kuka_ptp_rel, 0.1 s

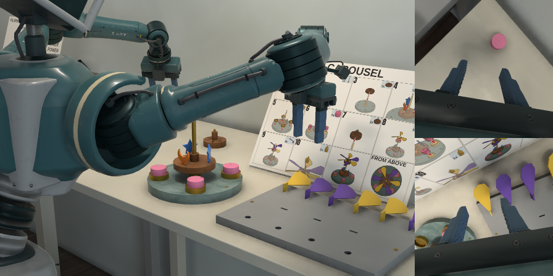R joints 122 49 -118 86 -70 89 43, 504 -306 117, 0 0 -100, -18 -98 0, 54. L joints 117 33 -125 71 -85 71 -112, 634 304 101, 33 24 -91, 56 -83 -2, 54. Torso joints 263. Base. Camera -570 -1013 496, 69 66 -29, 68 -73 -1

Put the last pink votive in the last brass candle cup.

R: PTP_REL {A1 0.05, A2 -0.05, A3 0.02, A4 -0.05, A5 0.04, A6 0.08, A7 0.00}
L: PTP_REL {A1 -4.24, A2 -3.14, A3 1.11, A4 -6.81, A5 -2.61, A6 -0.87, A7 1.38}
